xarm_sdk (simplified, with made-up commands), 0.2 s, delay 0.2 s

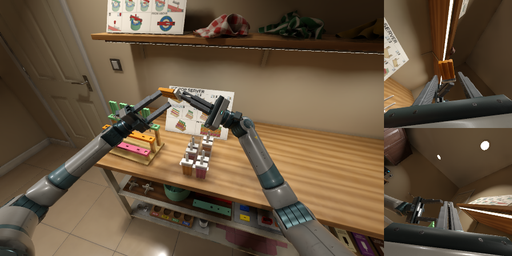R 639 179 1249, 0 91 42, 83 -23 50, 5. L 639 271 1221, 52 -71 47, -45 24 86, 64. Base. Head 14 37. Camera 140 24 1490, 77 20 -60, 25 -97 0
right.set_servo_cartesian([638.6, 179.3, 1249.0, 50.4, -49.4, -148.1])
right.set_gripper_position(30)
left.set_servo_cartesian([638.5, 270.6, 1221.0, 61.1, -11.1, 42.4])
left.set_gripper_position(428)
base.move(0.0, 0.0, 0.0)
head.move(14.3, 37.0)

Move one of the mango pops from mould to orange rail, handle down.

right.set_servo_cartesian([637.3, 179.0, 1249.7, 50.3, -49.3, -148.1])
right.set_gripper_position(0)
left.set_servo_cartesian([638.5, 270.4, 1221.0, 61.1, -11.1, 42.4])
base.move(0.0, -0.1, 0.0)
head.move(14.3, 37.1)
